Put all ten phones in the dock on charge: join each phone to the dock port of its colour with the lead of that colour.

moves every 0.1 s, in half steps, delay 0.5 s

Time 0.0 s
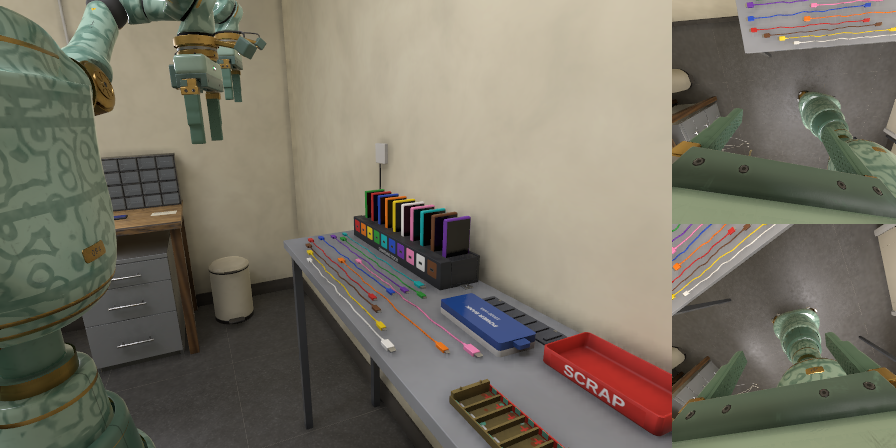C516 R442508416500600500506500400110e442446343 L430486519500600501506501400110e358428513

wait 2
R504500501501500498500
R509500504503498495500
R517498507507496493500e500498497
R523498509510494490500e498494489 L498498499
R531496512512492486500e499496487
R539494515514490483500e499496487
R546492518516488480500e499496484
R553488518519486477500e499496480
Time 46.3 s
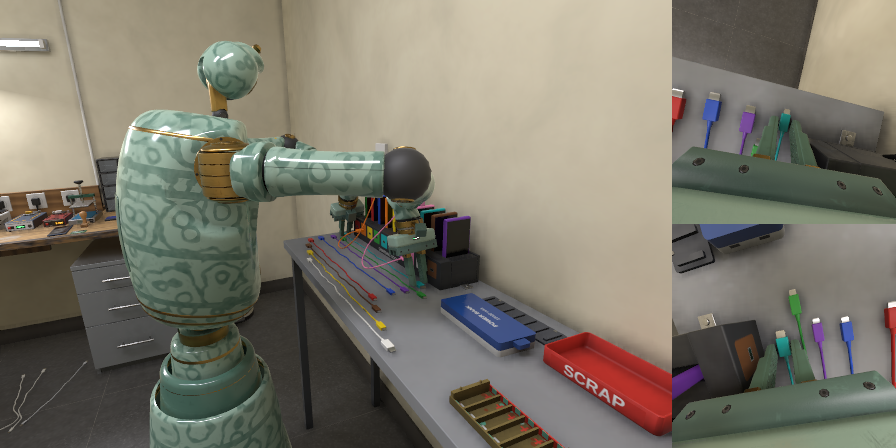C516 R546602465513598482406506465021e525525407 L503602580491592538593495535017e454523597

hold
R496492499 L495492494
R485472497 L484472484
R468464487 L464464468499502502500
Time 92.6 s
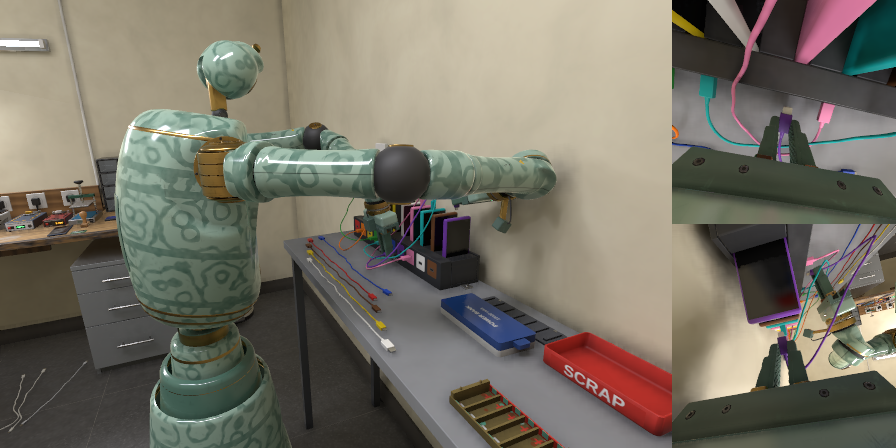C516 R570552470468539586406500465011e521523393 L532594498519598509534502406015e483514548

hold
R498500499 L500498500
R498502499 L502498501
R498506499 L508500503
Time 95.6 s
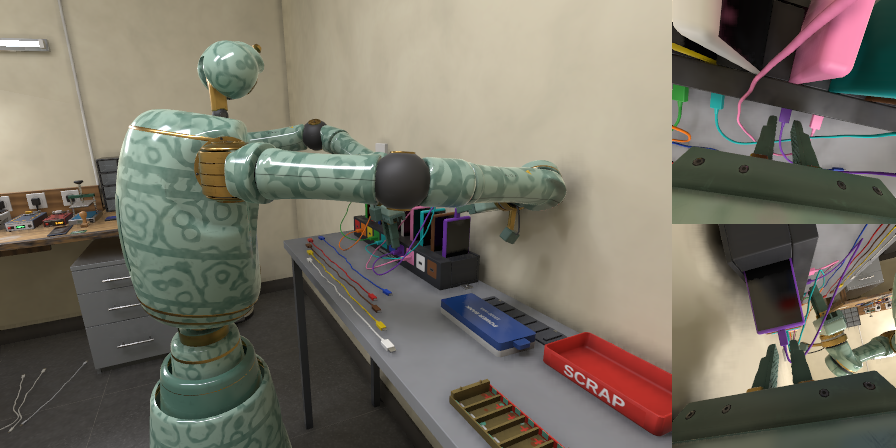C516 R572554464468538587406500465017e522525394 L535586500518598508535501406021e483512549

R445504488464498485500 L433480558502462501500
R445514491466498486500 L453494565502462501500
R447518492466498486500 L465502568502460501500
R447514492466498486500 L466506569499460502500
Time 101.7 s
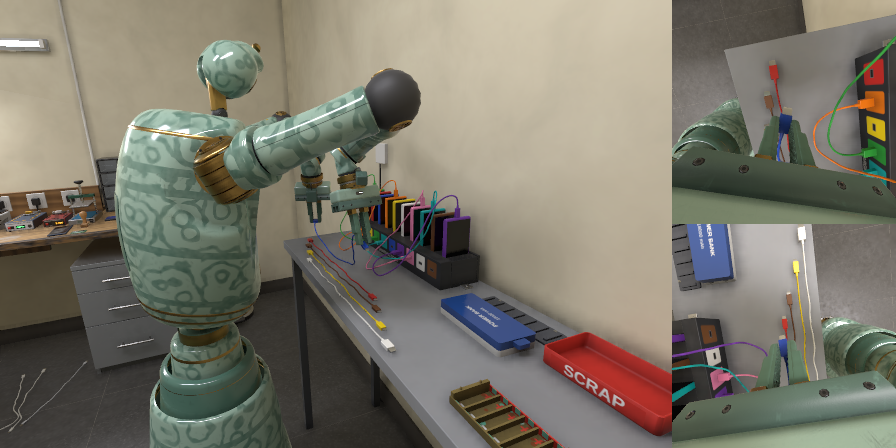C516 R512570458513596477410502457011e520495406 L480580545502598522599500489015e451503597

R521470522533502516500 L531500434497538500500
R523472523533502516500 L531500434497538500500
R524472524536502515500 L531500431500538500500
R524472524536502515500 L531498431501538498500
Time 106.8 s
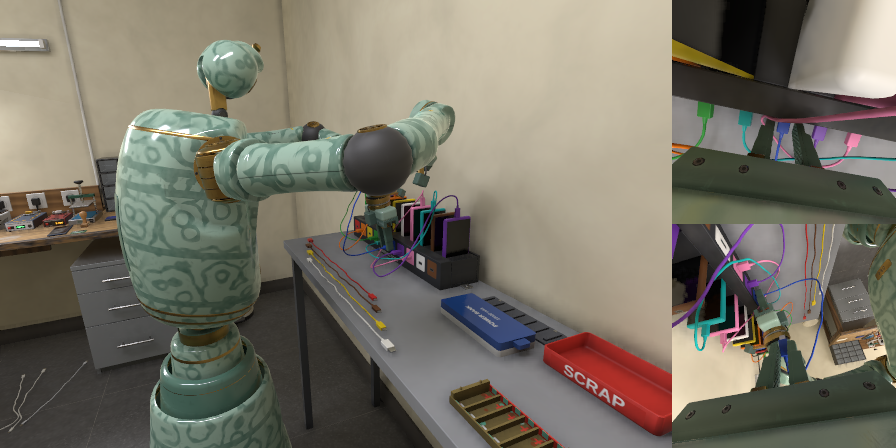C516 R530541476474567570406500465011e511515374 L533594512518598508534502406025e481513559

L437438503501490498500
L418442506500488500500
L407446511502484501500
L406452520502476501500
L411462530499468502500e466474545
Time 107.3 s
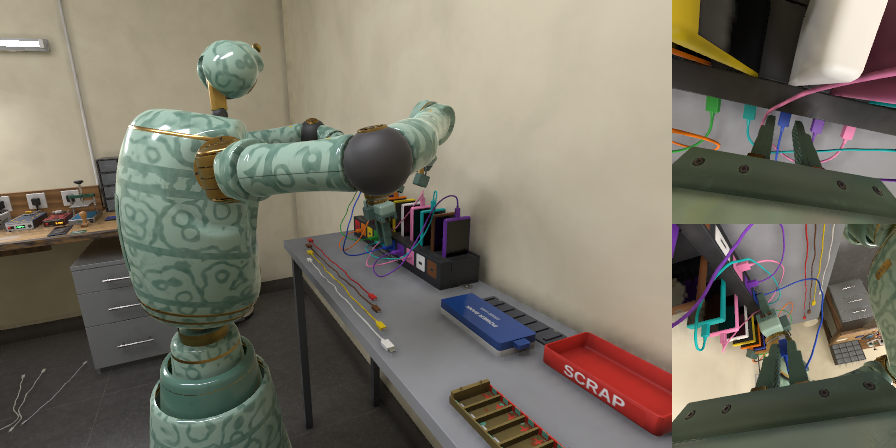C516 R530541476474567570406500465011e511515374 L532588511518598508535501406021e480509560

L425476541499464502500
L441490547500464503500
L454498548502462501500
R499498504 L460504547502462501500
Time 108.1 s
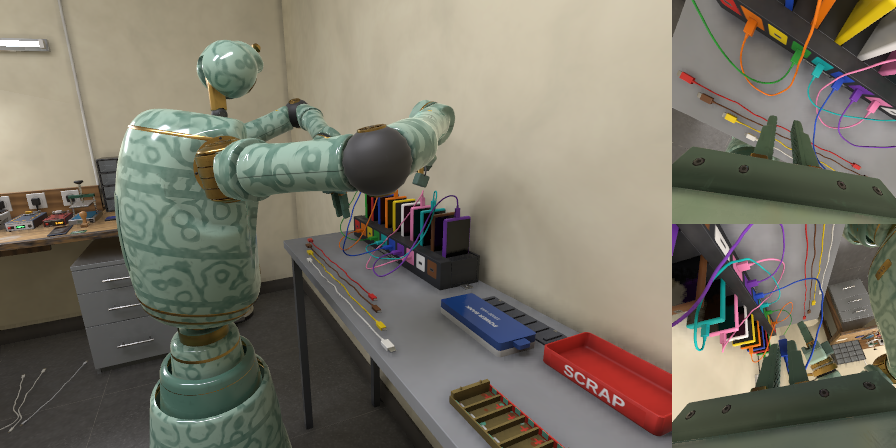C516 R530541476474567570406500465011e511515374 L501571520516598513563501422021e467494576

R507492602 L464504548500464500500
R507492605 L462504547502462501500
R507492605 L461504549502462501500
R508492603 L463504550500462500500
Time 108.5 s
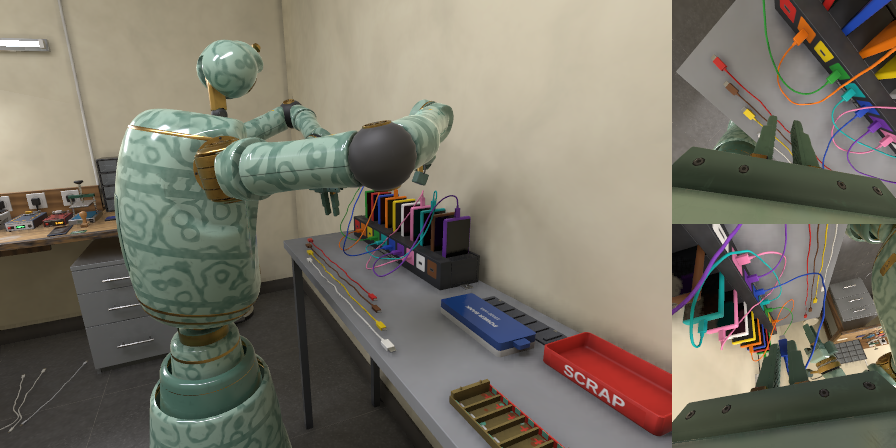C516 R531541482474567570406500465011e514514379 L493571530511598518582501443021e461495584

R507492602500500497500 L464508548500464500500
R507490602 L467512548500464500500
R508490603e498486604 L471518548500464500500
R510494605 L475524551502462501500
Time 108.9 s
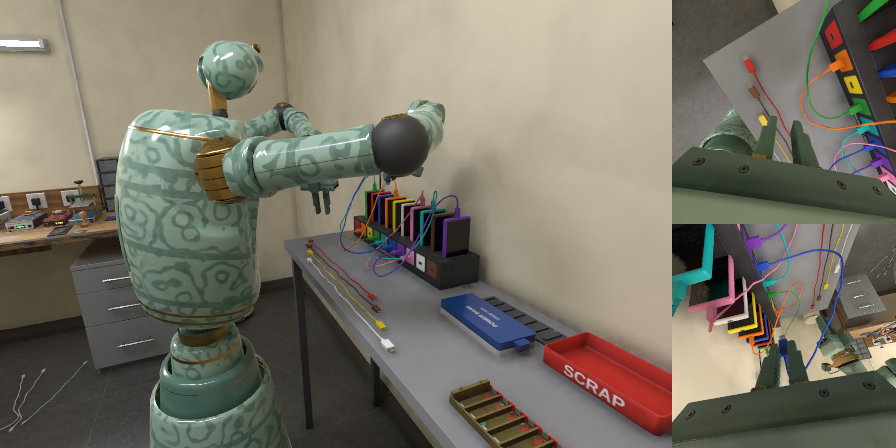C516 R533539503474567570406500465011e522512397 L485572541506598520594500467021e453496592

R511502603 L479532548502462501500
R513514597 L484542547501464498500
R518530576 L489554541501470498500
R518544547 L492562529500478500500
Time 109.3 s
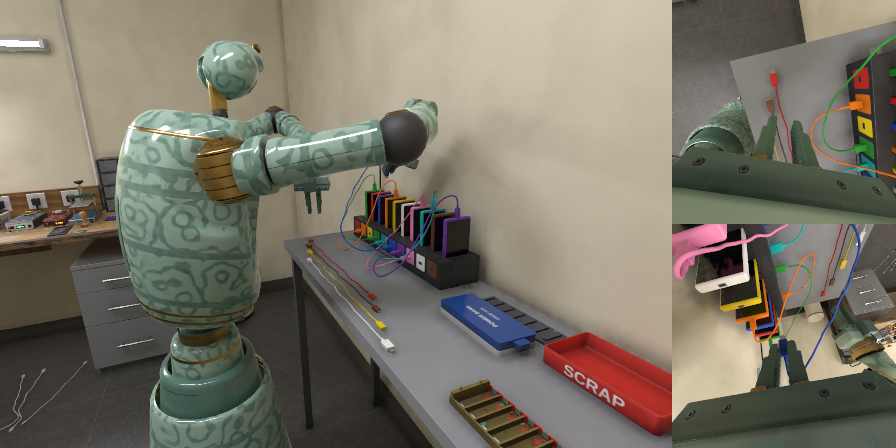C516 R535538524474567569407500464011e526510418 L478574551501598521600500493021e444499600

R514550522 L495564514500488500500
R505546506 L498556503
R500528500 L498534499
R500510497
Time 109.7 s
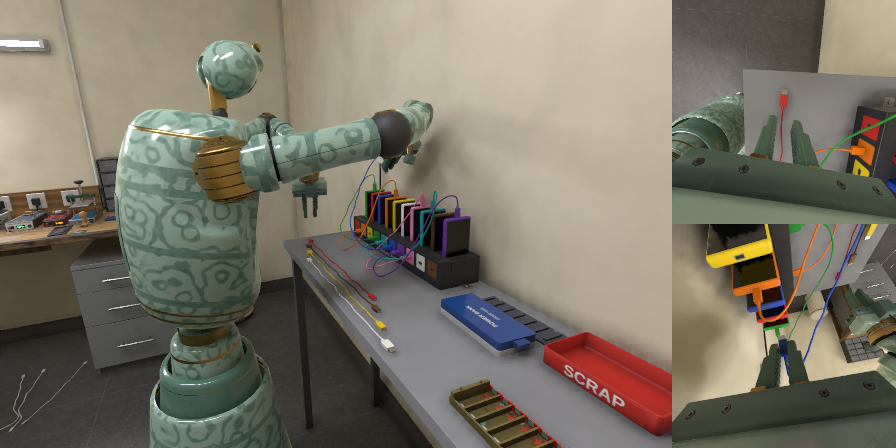C516 R537538546473567569407500464011e523510442 L473581561496598520598500521021e435505605

hold
hold
R498510499
R498520499502502501500
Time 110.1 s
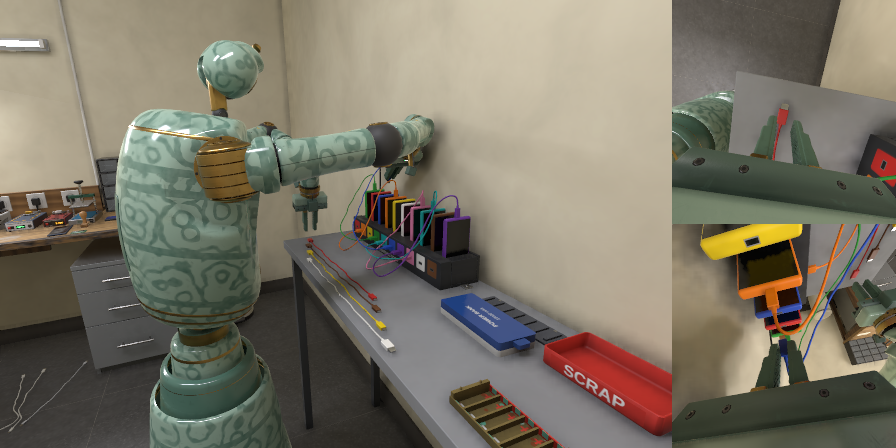C516 R540548552474567569406500465011e521516450 L472594566494598520595500531021e435512607

R498524499
R498520499
R497518500
R498512499
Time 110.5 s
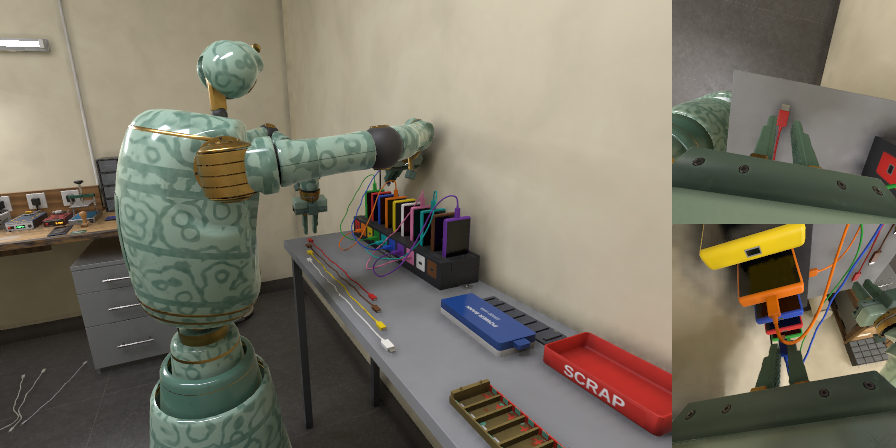C516 R540550552474567569406500465011e521516450 L472596565494598520595500530021e436513607

R498506499
hold
hold
hold
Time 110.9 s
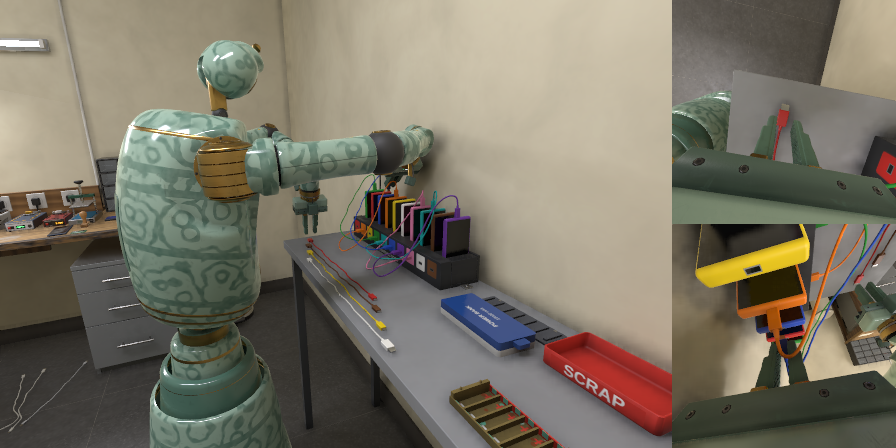C516 R540554552474567570406500466011e522519449 L472596565494598520595500530021e435513607

R500502500
R501504498
R498508499
R498514499
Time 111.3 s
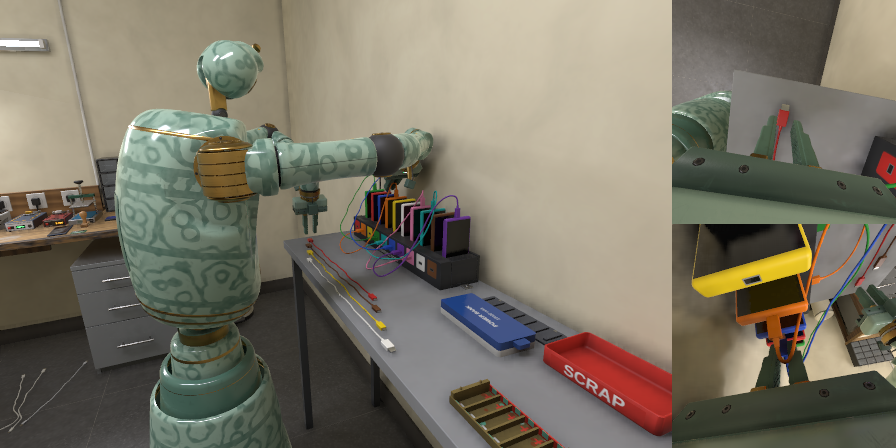C516 R540556552475567570406500466011e522520449 L472596565494598520595500530021e435513607

R500520500497500500500
R501526498494500498500
R500532500492498497500
R499530502
R500530500493500500500
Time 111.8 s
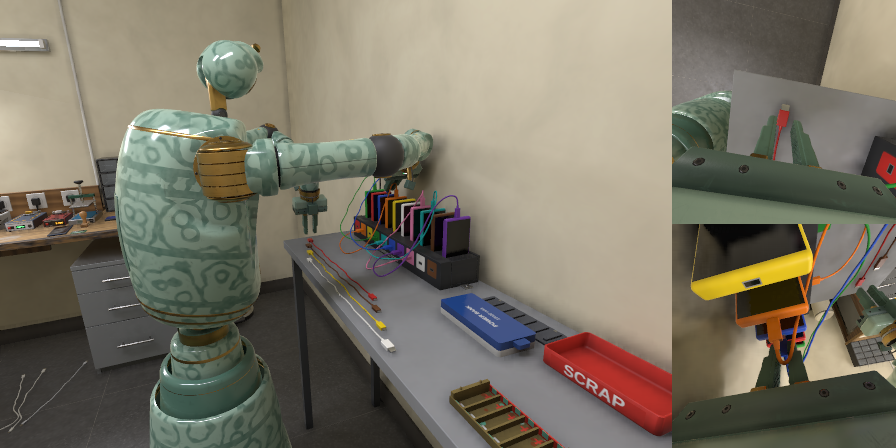C516 R540557552475566570406500466011e522521449 L472596565494598520595500530021e435513607

hold
hold
R500516500497500500500
R501504498500500500500
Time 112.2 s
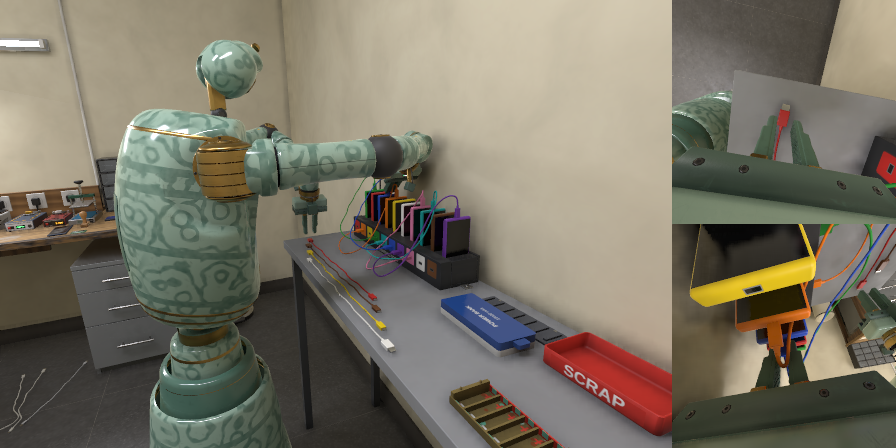C516 R540558552475567570406501465011e521521449 L472596565494598520595500530021e436513607

R500502500500498500500
R500502500500498500510
hold
hold
hold
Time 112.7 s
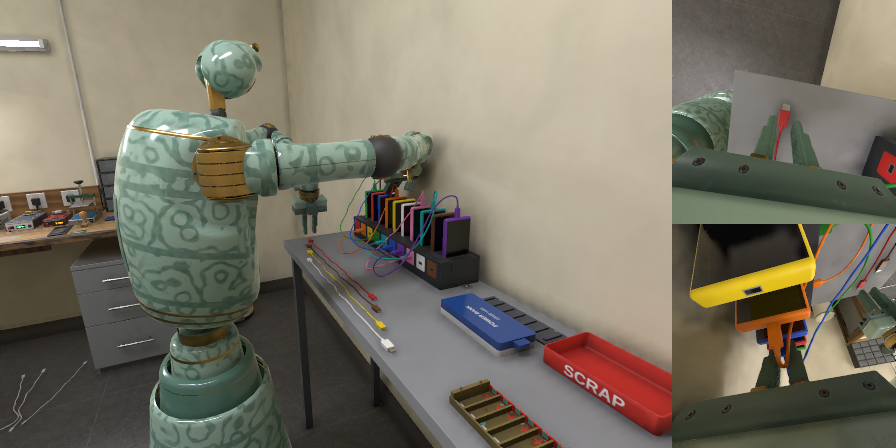C516 R540558552475567570406500466011e522522449 L472596565494598520595500530021e436513607

R501496496
R505480479
R509460462500502500496
R503442451494502498500
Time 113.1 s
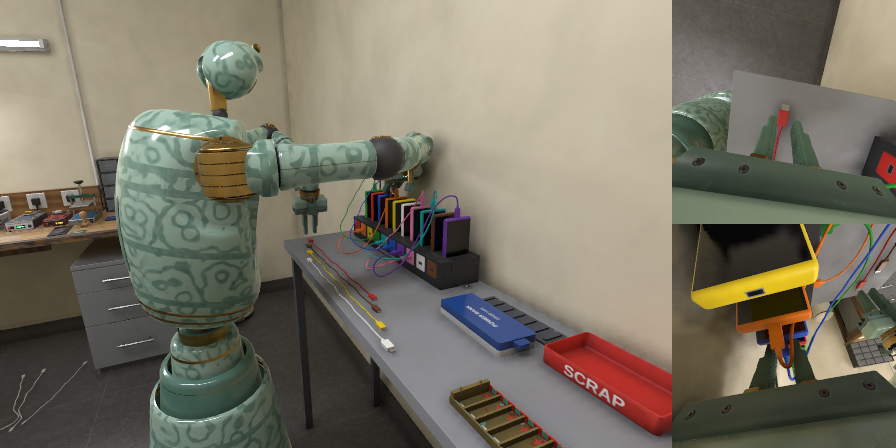C516 R540558552474567570406500465021e522522449 L472596565494598520595500530021e435513607

R489432446486500495500
R472432439479498492500
R463442428472498491500
R458468413466500489500
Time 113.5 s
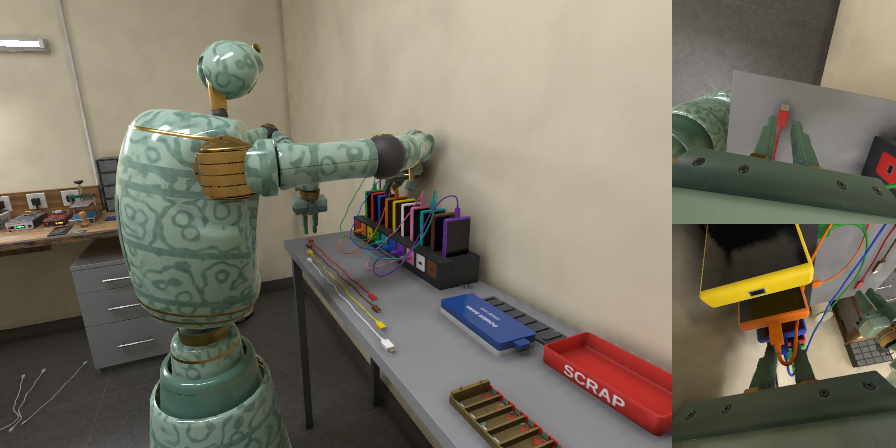C516 R541556550474567570406500465020e522521447 L472596566494598520595500530021e435513607

R456492401465500488500
R457508394465500488500e486442439
R456516391465500488500e484446443
R456520391464498489500e481450447
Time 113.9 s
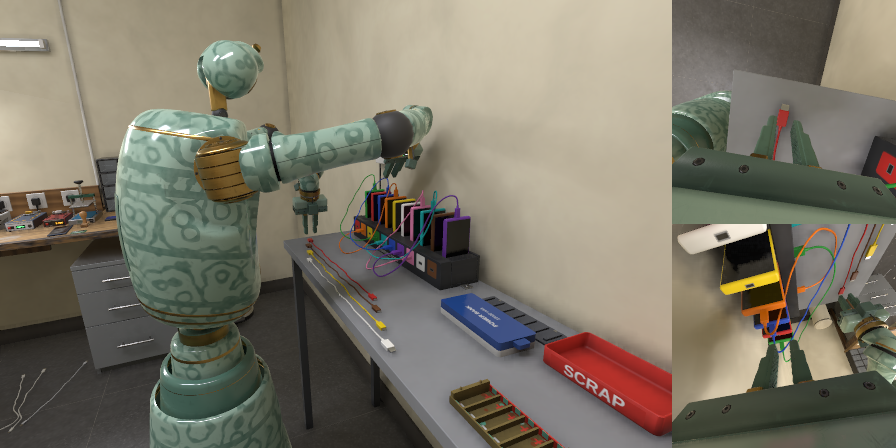C516 R537542538478575562406501466017e524509437 L472596565494598520595500530021e435513607

R456520391464498489500e481460450
R459518391465500488500e479462454
R459520391465500488500e475460458
R462524398464500489500e477464467
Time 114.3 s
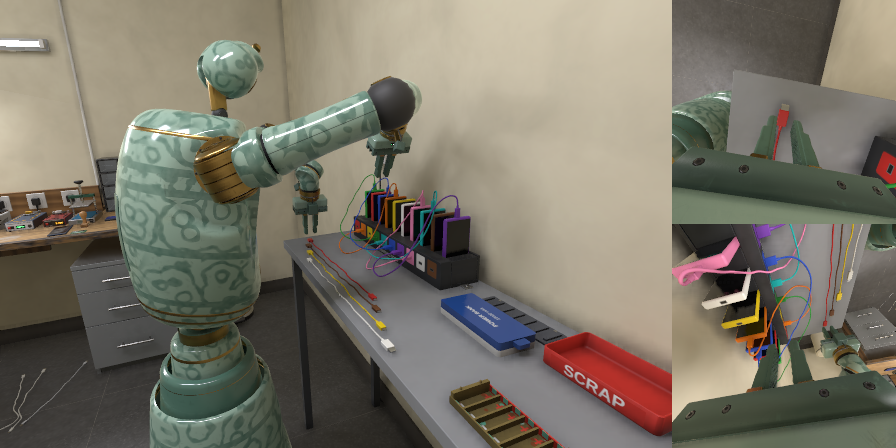C516 R529541517486589543406501466017e522496425 L472596565494598520595500530021e435513607

R467528404464500489500
R474534411462498488500
R481538419463498487500
R488546430463500487500
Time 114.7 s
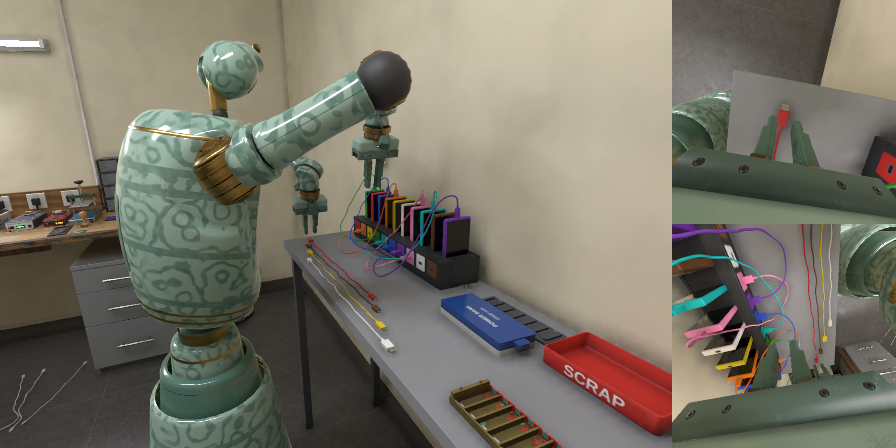C516 R520545495494598520406501466017e518487413 L472596565494598520595500530021e435513607

R495552438463500487500
R501556447463500487500
R506558453465500488500
R508562457465500488500
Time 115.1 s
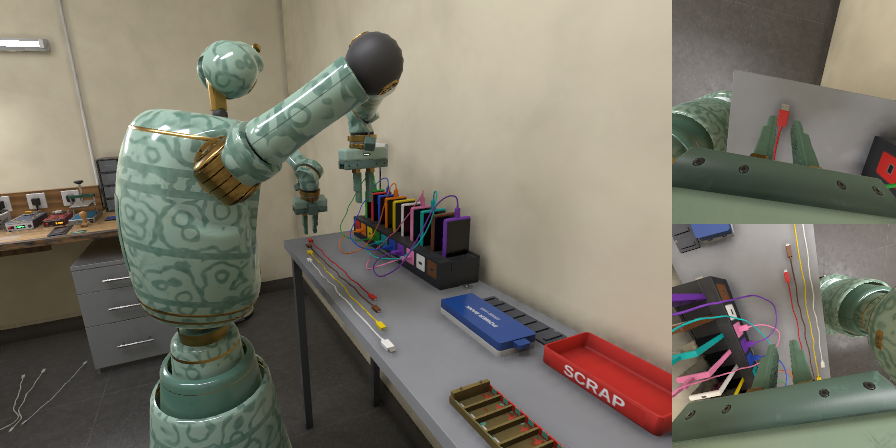C516 R513552476502600495406500465017e514481408 L472596565494598520595500530021e435513607

R509564460465500488500
R507562461466500486500
R509564462468498487500
R507566469474498489500
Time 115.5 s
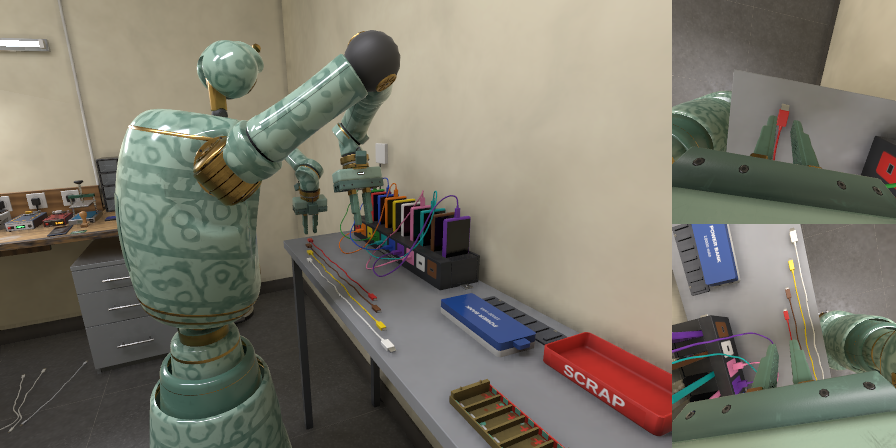C516 R513563463511594469406500466017e513479414 L472596565494598520595500530021e436513607

R503570478481500492500
R501566488491500496500e517560531 Le500500500
R501558496e520560509
R500532500e513536499
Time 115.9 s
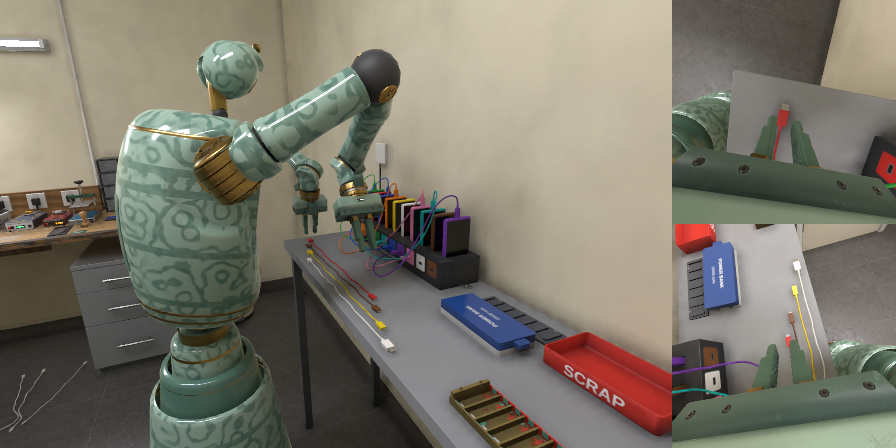C516 R515577455519582446406500466017e516484429 L472596565494598520595500530021e436513607

R498512499e506512495
hold
hold
R502516494e508522491
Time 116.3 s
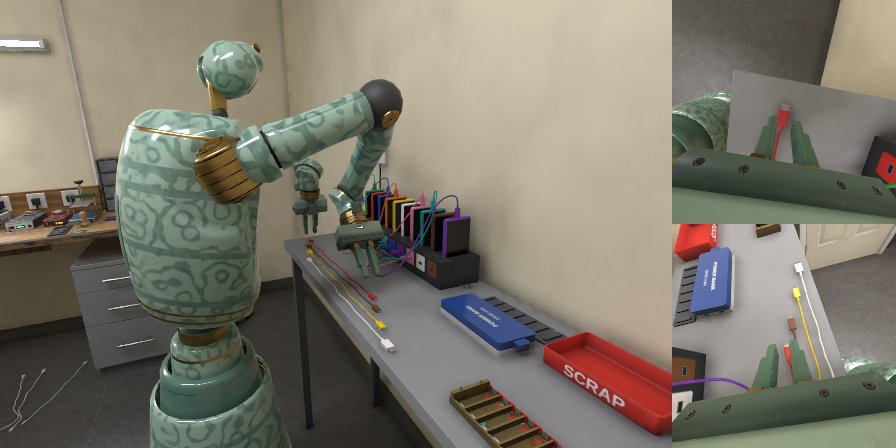C516 R516591451523574437406499466017e519495440 L472596565494598520595500530021e436513607

R504532488e515542486
R502532490e511538491
R501522496 L498502499
R500510500 L498516499
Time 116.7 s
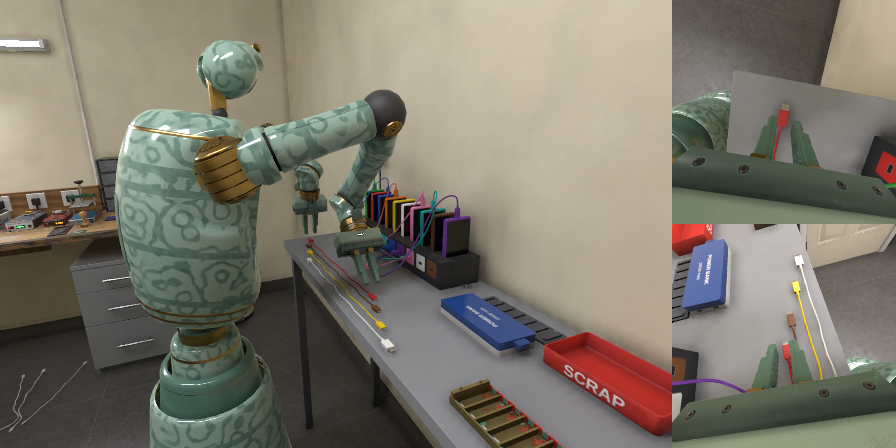C516 R515594451523574437406500466017e521500440 L472596565494598520595500530021e435513607

R500504500 L498530499
R500500503 L498530499
R501500506 L497524500
R499504509 L497518500
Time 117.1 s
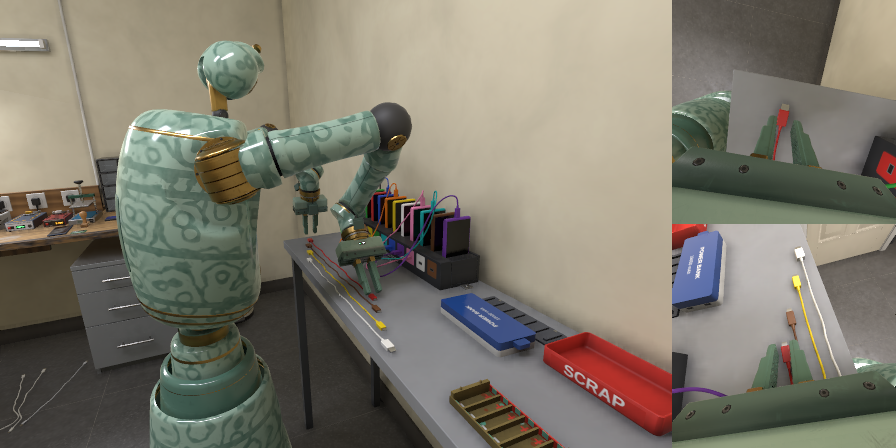C516 R516600449523574437406499466017e523506438 L472596565494598520595500530021e435513607

R496508509 L498514499
R495506507 L500508500
hold
R499502502
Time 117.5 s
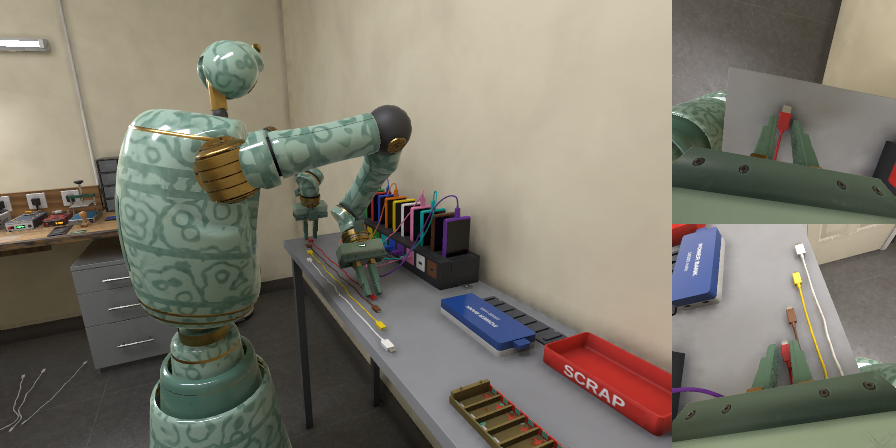C516 R516601450523574437406499466017e523507438 L472601565494598520595500530021e437516607

hold
R499502502502498501483 L501504498500500500479
hold
hold
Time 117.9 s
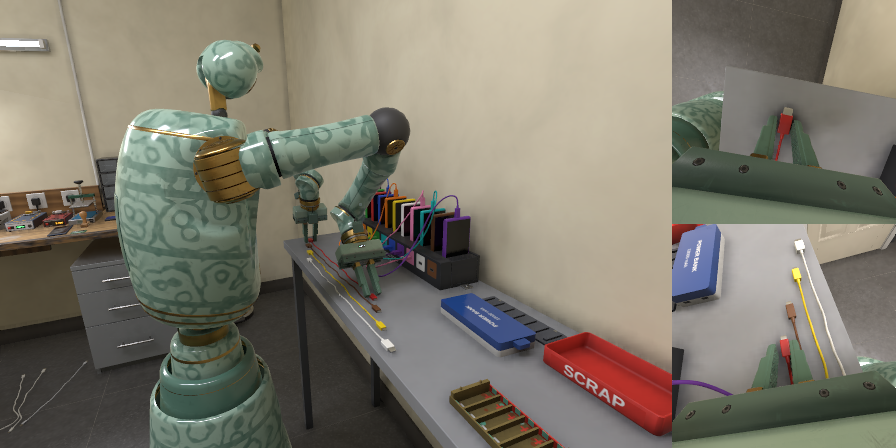C516 R516602451523574437406500466018e523508440 L472603565494598520595500530021e437517607

L500504500
R497498500 L500500500
R497474505 L502476494
R495446511 L504448491
R492422519506500502500 L504426488500506500500
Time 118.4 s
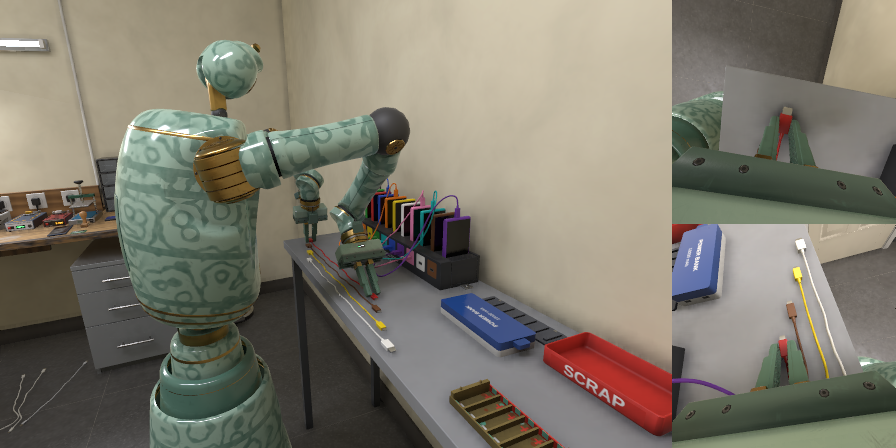C516 R516602451524574437406500465011e523508440 L472603565494598520595500530015e438517606

R489414526511500505500 L506422487500516500500
R484424537520502509500 L508444489502526501500
R481442548529502511500 L508472491502532501500
R480452554534500514500 L509486494500536500500
R478452556534500514500 L509488494500536500500
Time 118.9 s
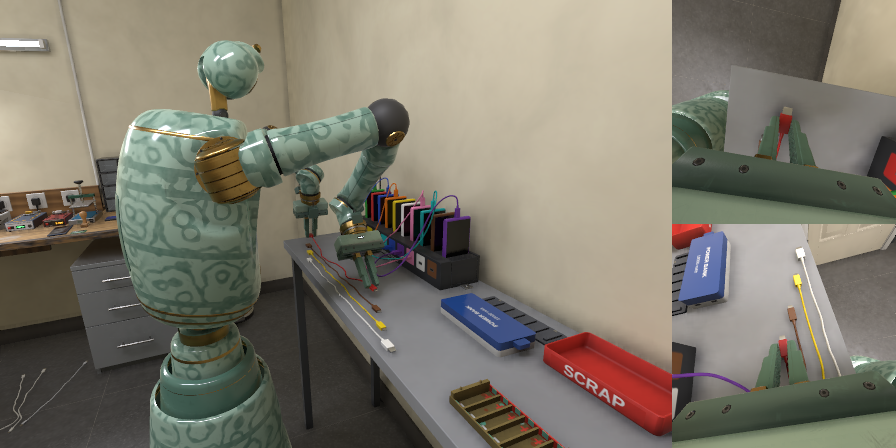C516 R515595453523575438406500465011e522504440 L473596564494598520595500530015e437515606

R478452556534500514500 L510488492500536500500
R480452554535502512500 L510488492500538500500
R483454556537502513500 L510488492500538500500
R486454559536500515500 L510488492500538500500
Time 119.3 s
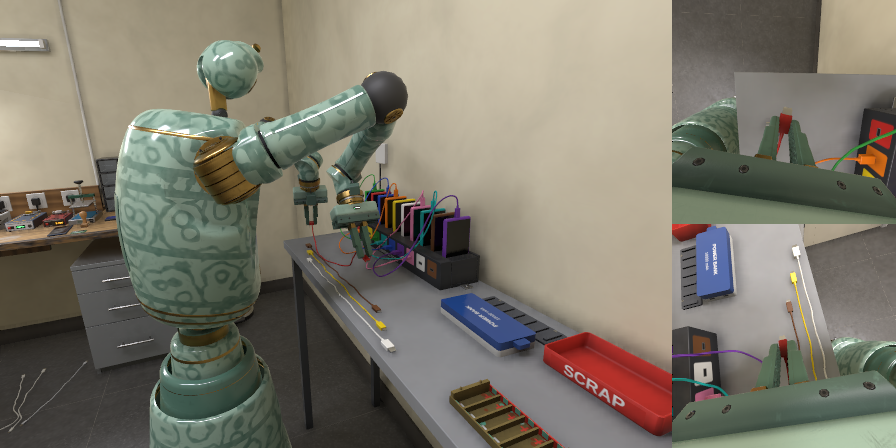C516 R512580462518586452406500465011e520492432 L474586562498598521599500511015e437507605

R492456560534500514500 L510488492500536500500
R497458564535500512500 L509488494500536500500e499484494
R505460567535500512500e502508487 L509488494501536498500e498482496
R512460567536500515500e510530485 L508488491501536498500
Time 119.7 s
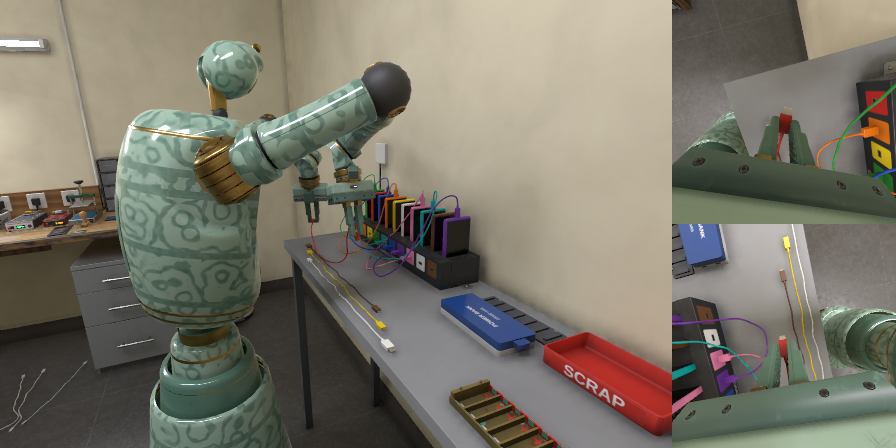C516 R508569473510596475406500465011e520490423 L477584561503598521599500483015e437505605

R518462569536500515500 L508490491500538500500
R523464572537500513500 L510488492500538500500
R522462574535500512500 L510486492500536500500
R520460573535502512500 L508486491500536500500
